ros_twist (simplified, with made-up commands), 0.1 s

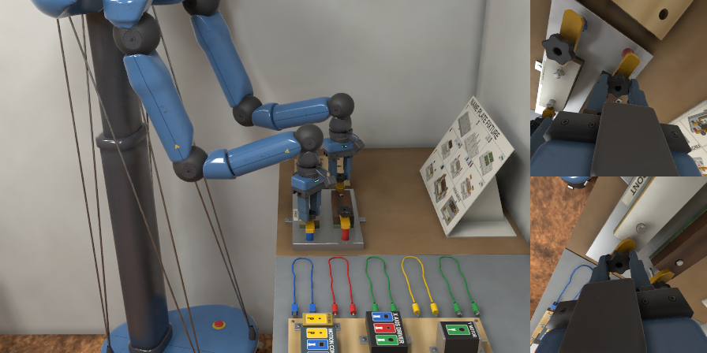R 484 -117 83, 0 1 -100, 48 88 1, 35. L 529 103 95, 0 0 -100, 82 57 0, 35. Base. Camera 829 -1653 964, -26 86 -44, 96 28 -3

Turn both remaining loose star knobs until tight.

right_twist: {linear: {x: 0.000, y: 0.000, z: 0.000}, angular: {x: -0.03, y: 0.03, z: -1.91}}
right_gripper: {position: 0.025}
left_twist: {linear: {x: -0.003, y: 0.004, z: 0.000}, angular: {x: 0.00, y: 0.00, z: -1.87}}
left_gripper: {position: 0.025}
cmd_vel: {linear: {x: 0.000, y: 0.000}, angular: {z: 0.00}}
